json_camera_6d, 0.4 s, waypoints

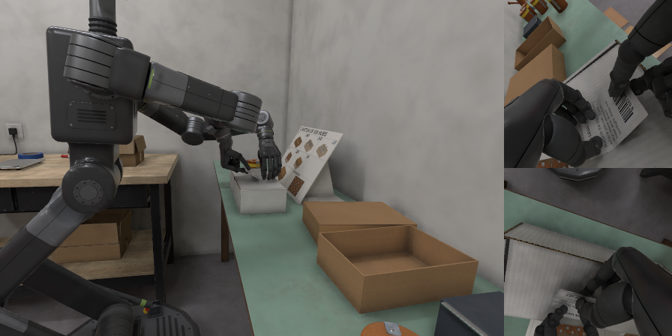R -22 7 1007, 85 53 2, -50 80 33, 0, tips 16 35 124, 17 50 125, 6 45 62, -10 43 56, -22 42 51. L 48 28 1026, -2 98 22, -18 -22 96, 26, tips 16 -26 123, 21 -65 124, 4 -69 125, -13 -71 122, -28 -72 109. Base. Camera 343, 2 -98 -21
{"right": {"position": [-0.022, 0.007, 1.007], "rotation": [-0.160, 0.289, -0.944, -0.503, 0.799, 0.330], "gripper": 0.000, "thumb": [0.016, 0.035, 0.124], "index": [0.017, 0.050, 0.125], "middle": [0.006, 0.045, 0.062], "ring": [-0.010, 0.043, 0.056], "little": [-0.022, 0.042, 0.051]}, "left": {"position": [0.048, 0.028, 1.026], "rotation": [-0.984, 0.022, -0.177, -0.178, -0.217, 0.960], "gripper": 0.026, "thumb": [0.016, -0.026, 0.123], "index": [0.021, -0.065, 0.124], "middle": [0.004, -0.069, 0.125], "ring": [-0.013, -0.071, 0.122], "little": [-0.028, -0.072, 0.109]}, "base": [0.000, 0.000, 0.000]}

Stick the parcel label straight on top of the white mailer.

{"right": {"position": [-0.051, 0.005, 0.992], "rotation": [-0.159, 0.290, -0.944, -0.503, 0.799, 0.331], "gripper": 0.018, "thumb": [0.015, 0.027, 0.125], "index": [0.014, 0.079, 0.123], "middle": [0.006, 0.043, 0.072], "ring": [-0.010, 0.040, 0.062], "little": [-0.021, 0.040, 0.057]}, "left": {"position": [0.047, 0.032, 1.027], "rotation": [-0.984, 0.019, -0.178, -0.178, -0.218, 0.959], "gripper": 0.021, "thumb": [0.015, -0.030, 0.124], "index": [0.021, -0.066, 0.124], "middle": [0.004, -0.068, 0.125], "ring": [-0.013, -0.071, 0.122], "little": [-0.027, -0.072, 0.109]}, "base": [0.000, 0.000, 0.000]}
